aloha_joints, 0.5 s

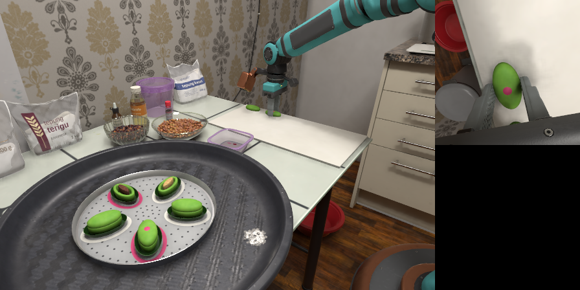R joints 30 19 99 0 62 -22, 701 -375 22, 0 0 -100, 15 99 0, 35. Camera 343 678 449, 45 -76 -46, -87 -50 -2
[0.531, 0.324, 1.730, 0.004, 1.085, -0.385, 0.32]

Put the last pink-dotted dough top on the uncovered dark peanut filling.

[0.531, 0.324, 1.730, 0.005, 1.086, -0.385, 0.26]
